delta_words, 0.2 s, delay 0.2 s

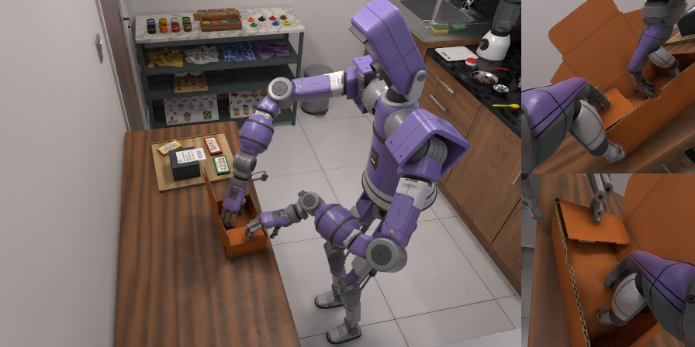R -63 1171 1028, 3 100 5, -45 6 -89, 41, tips 15 20 124, 21 77 125, 4 75 125, -13 75 121. L 27 1121 914, -35 94 -5, 93 35 13, 75, tips 15 -2 124, 22 -92 126, 4 -93 125, -12 -92 121. Base. Camera 2030, 2 67 74, 100 -2 0

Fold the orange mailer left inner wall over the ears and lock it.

R right 2 down 10 away 3 tipaway 1 tipright 1 open 4t500500500i500508501m500499501r500500500 L left 2 down 15 away 3 tipright 1 close 1t500500500i499501499m500502501r500500500 B500500500
